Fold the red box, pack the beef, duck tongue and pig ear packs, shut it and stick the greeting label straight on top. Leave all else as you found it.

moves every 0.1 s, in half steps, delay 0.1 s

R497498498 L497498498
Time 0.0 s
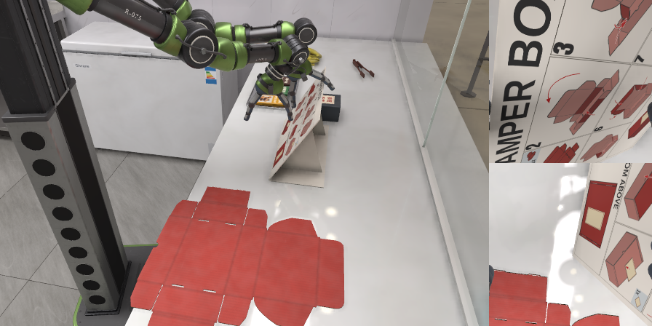C536 R519661538500600500600500504126t500425646i512574647m488574647e465583493 L559658569548588502412548497126t500575645i512426647m488426647e461595565

R497498498501500498500 L497486498499500497500
L499468497500498493500
L499462497
L497470498
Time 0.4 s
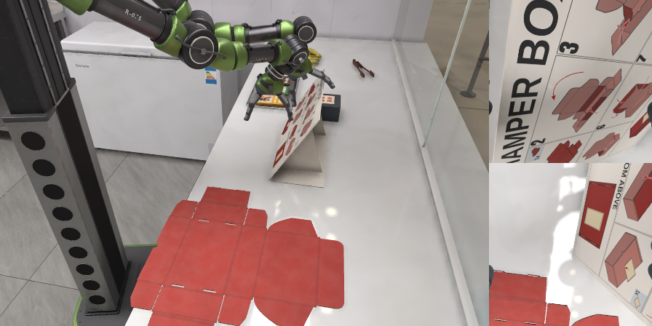C536 R519661538500600500600500504126t500425646i512574647m488574647e465583493 L560655569550587502413550496126t500575645i512426647m488426647e460596565

hold
hold
hold
hold
hold
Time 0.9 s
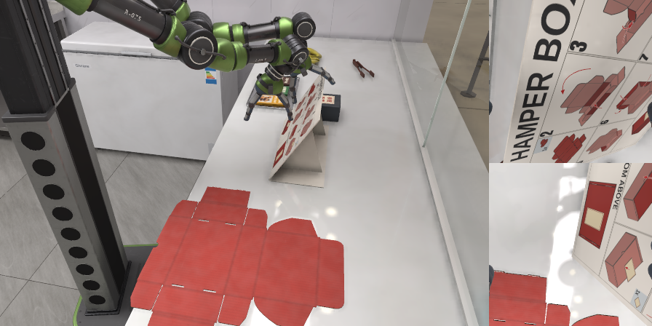C536 R519661538500600500600500504126t500425646i512574647m488574647e465583493 L560653569550586502414550496126t500575645i512426647m488426647e460597565

hold
L498496496
L496496495
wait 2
L497496498
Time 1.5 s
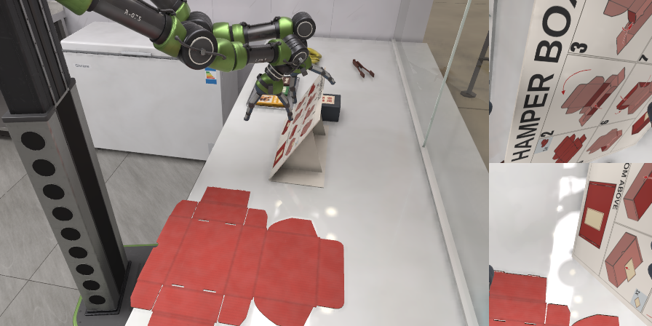C536 R519661538500600500600500504126t500425646i512574647m488574647e465583493 L560653569550586502414550496126t500575645i512426647m488426647e460597565

hold
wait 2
R502488508505508496500 L501486498499498497500
R508480520513514492500 L504472498499498494500
R514470529518520488500 L507458497497496491500
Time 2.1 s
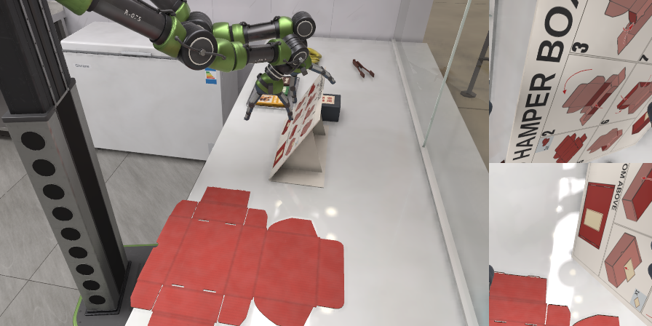C536 R519660539502600502600498501126t500425646i512574647m488574647e464584492 L560651569551586502414551495126t500575645i512426647m488426647e459597565

R519462530522524486500 L508450498495494489500t500496500i500504500m500504500
R522452525525530485500 L512444501493490488500t500488500i500512500m500512500
R528442516526534486500 L513440502492486487500t500488500i500512500m500512500
R534434504526538486500 L515436503490480486500t500489500i500511500m500511500
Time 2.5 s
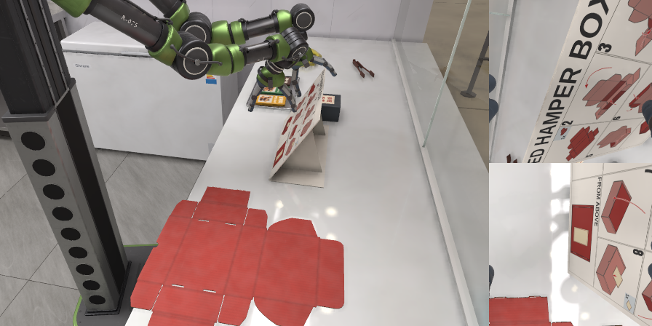C536 R523653544511599514599491485126t500425646i512574647m488574647e460590489 L562643569556583502418556490112t500565646i512436647m488436647e459597566

R540428491527542489500 L517434504487474487500t500489500i500511500m500511500
R547422474527546489500 L517434507483466486500t500489500i500511500m500511500
R555418458526550491500 L519434508480460487500t500489500i500511500m500511500
R564416437523554494500 L519434511475454488500t500489500i500511500m500511500
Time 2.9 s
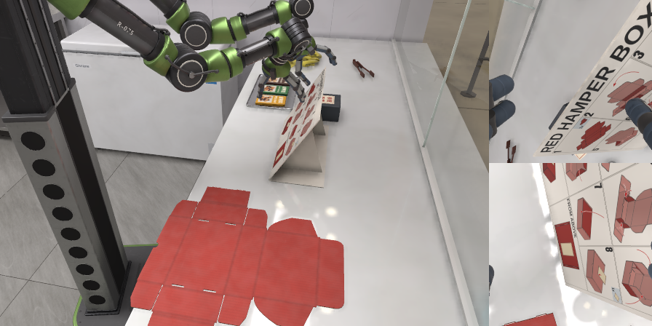C536 R531642542521595523591489461126t500425646i512574647m488574647e458595482 L565633571562579505425560472087t500553646i512449647m488449647e459597567

R575416418524556497500 L518436512470450491500t500489500i500511500m500511500
R584420397522560500500 L517442511465444495500t500489500i500511500m500511500
R591422380519562501500 L515446510460438499500t500489500i500512500m500512500
R595424364518564502500 L510452510456434504500t500489500i500512500m500512500
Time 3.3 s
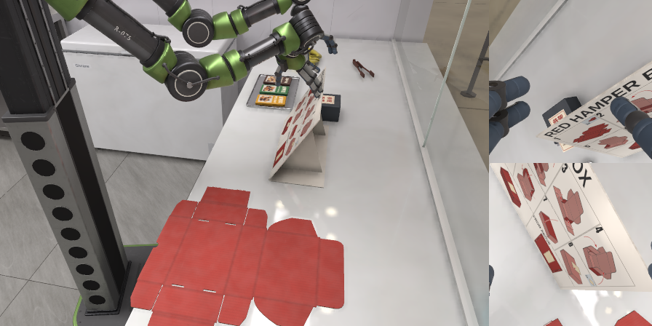C536 R544629528530592526574495433126t500425646i512574647m488574647e461596473 L568624573562578510441555441061t500540646i512462647m488462647e461595569

R596428348517566504500 L509454508453432509500t500488500i500512500m500512500
R595434332514566505500 L502460504449432514500t500488500i500512500m500512500
R591438323513564506500 L498464499446432519500t500487500i500513500m500513500
R583444317512562508500 L496466495445434523500t500490500
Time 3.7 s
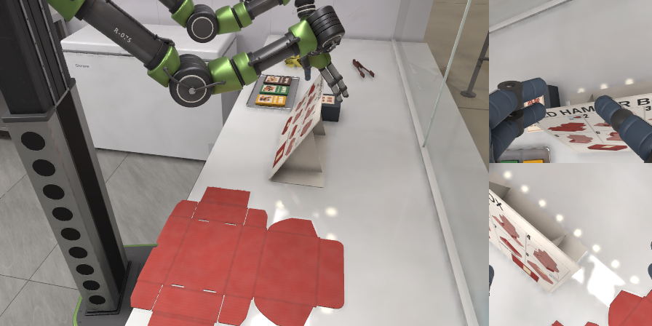C536 R560618503535591522546503411126t500425646i512574647m488574647e466594463 L570618574553584510466532412032t500525646i512476647m488476647e464592572

R573452318510560510500 L492468490444438525500t500491497i500507498m500507498
R563456325509556508500 L490470486448446527500t500496500i500504500m500504500
R550464341507548507500 L490472486453452526500t500492497i500506498m500506498
R533474387505534503500 L491480489467468521500t500485494i500512496m500512496
